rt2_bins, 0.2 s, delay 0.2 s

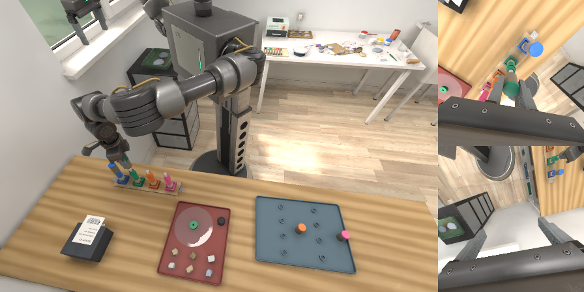R 391 -229 1351, 1 -9 -100, 79 61 -5, 110. L 542 70 983, -1 0 -100, -35 -94 0, 29. Base. Camera 522 675 1646, -39 -50 -78, -78 63 -2

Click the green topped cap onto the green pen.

0 128 128 128 128 128 128 0 128 128 127 128 128 128 255 128 128 128
